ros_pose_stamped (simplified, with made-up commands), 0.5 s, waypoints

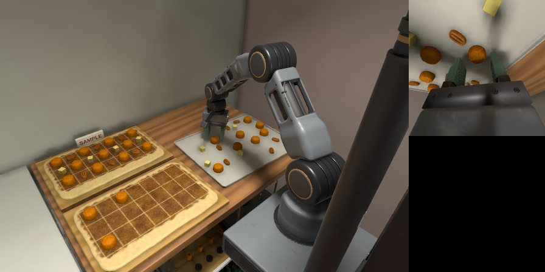R 545 -118 49, -1 0 -100, 84 54 -1, 50. Base. Camera -134 545 670, 62 -55 -56, -66 -75 1
pose: {position: {x: 0.5449, y: -0.1182, z: 0.0486}, orientation: {x: -0.479, y: -0.878, z: 0.002, w: 0.003}}
gripper: {position: 0.0502}
base: {forward: 0.0000, left: 0.0000, turn_left: 0.000}

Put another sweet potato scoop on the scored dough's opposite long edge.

pose: {position: {x: 0.5449, y: -0.1182, z: 0.0205}, orientation: {x: -0.479, y: -0.878, z: 0.002, w: 0.003}}
gripper: {position: 0.0312}
